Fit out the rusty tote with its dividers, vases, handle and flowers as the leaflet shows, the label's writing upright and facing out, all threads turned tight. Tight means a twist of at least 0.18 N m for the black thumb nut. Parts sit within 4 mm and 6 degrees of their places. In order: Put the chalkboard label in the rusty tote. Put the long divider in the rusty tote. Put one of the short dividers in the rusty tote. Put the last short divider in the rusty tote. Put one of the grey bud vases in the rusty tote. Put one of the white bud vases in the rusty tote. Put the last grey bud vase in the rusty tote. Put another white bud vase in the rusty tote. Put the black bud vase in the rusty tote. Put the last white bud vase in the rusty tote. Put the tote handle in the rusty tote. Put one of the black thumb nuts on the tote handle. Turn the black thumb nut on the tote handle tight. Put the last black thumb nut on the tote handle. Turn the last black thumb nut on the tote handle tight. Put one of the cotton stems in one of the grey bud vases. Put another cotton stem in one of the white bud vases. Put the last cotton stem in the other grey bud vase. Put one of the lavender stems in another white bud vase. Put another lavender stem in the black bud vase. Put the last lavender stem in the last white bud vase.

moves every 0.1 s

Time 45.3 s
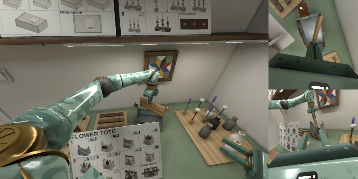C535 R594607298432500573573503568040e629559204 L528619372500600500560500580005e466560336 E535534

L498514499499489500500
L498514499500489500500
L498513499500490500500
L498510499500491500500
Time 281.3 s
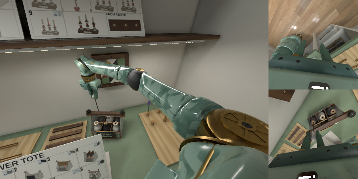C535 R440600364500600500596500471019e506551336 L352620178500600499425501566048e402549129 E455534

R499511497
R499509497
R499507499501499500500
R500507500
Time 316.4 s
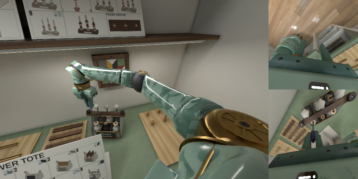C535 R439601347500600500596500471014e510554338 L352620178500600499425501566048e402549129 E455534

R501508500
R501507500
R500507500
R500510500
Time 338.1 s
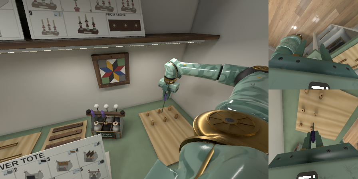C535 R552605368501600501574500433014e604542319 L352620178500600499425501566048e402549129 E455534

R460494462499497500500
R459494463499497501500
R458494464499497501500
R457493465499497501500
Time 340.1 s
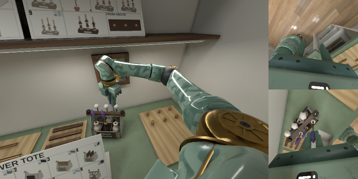C535 R472596346501600501585500447014e543552346 L352620178500600499425501566048e402549129 E455534

hold
hold
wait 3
R500505500
R500510500
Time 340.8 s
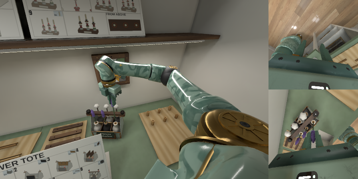C535 R472596346501600501585500447014e543552346 L352620178500600499425501566048e402549129 E455534

R500512499
R500512499
R500511499
R500509499
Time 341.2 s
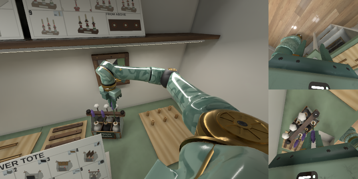C535 R472602346501600501585500447014e543555346 L352620178500600499425501566048e402549129 E455534

R500507499
R500507500
R500510500
R500515500
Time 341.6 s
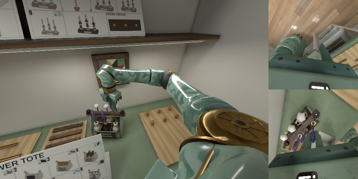C535 R472605346501600501585500447014e543557346 L352620178500600499425501566048e402549129 E455534

R501518500
R501520500
R501520499
R501519499e500513497
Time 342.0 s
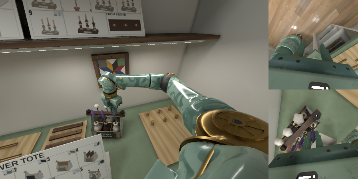C535 R472614345501600501585499447014e544561345 L352620178500600499425501566048e402549129 E455534

R500515500
R500510500
R501505500
R501502500
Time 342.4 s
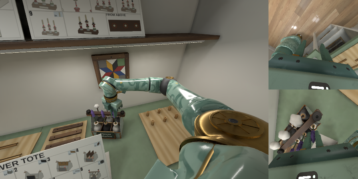C535 R472619346501600501585500447014e544565345 L352620178500600499425501566048e402549129 E455534

hold
hold
R500500500500500500500
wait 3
R500500500500500500517
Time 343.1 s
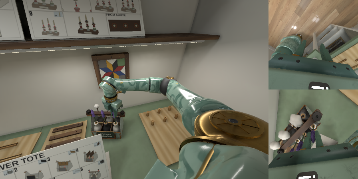C535 R472619346501600501585500447014e544565345 L352620178500600499425501566048e402549129 E455534

hold
hold
hold
R501499500
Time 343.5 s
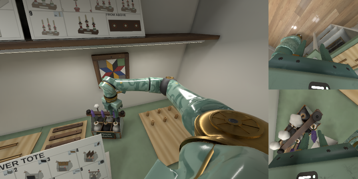C535 R472619345501600501585500447031e544565345 L352620178500600499425501566048e402549129 E455534

R501490500
R500479500
R500471500
R502468499
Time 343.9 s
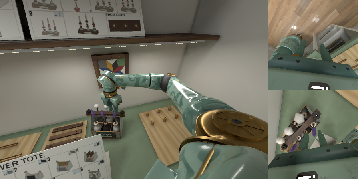C535 R472610346501600501585500447031e544561345 L352620178500600499425501566048e402549129 E455534

R517474499
R536485500
R548493500
R552498501499501500507
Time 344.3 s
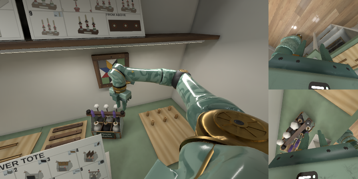C535 R487604346500600501585500447033e556556345 L352620178500600499425501566048e402549129 E455534

R553502502
R552505503500502499506
R552508504
R552509505500501499504
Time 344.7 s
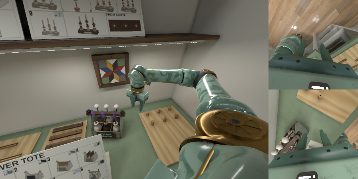C535 R509606347500600501584500445048e578553339 L352620178500600499425501566048e402549129 E455534

R548508504500501499500
R542507503
R531505502500501500500
R520503502
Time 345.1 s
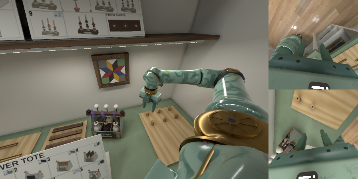C535 R525609349500600501583500444048e593548330 L352620178500600499425501566048e402549129 E455534

R510501501
R504500500500501499503
hold
R500500500500500500500
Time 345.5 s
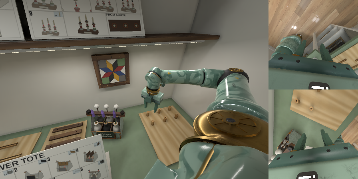C535 R527609349501600501582500443051e595548328 L352620178500600499425501566048e402549129 E455534

hold
hold
hold
hold
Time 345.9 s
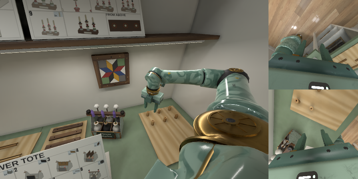C535 R527609349501600501583500444051e595548328 L352620178500600499425501566048e402549129 E455534

hold
hold
hold
hold
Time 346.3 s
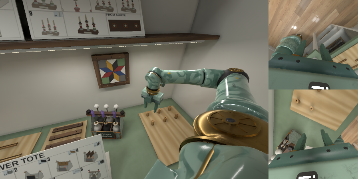C535 R527609349501600501583500444051e595548328 L352620178500600499425501566048e402549129 E455534

done
